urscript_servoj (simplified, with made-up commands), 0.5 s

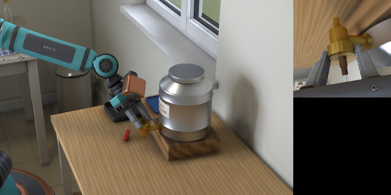R joints 4 -9 115 -34 39 50, 679 -124 964, 58 -40 -71, 56 83 0, 42. Camera 767 -1520 1843, -5 87 -49, 100 5 -1
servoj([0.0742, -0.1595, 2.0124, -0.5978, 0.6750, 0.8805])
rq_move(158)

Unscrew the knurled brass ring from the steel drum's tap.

servoj([0.2462, -0.1846, 2.0338, 0.2536, 0.5294, -0.3463])
rq_move(181)
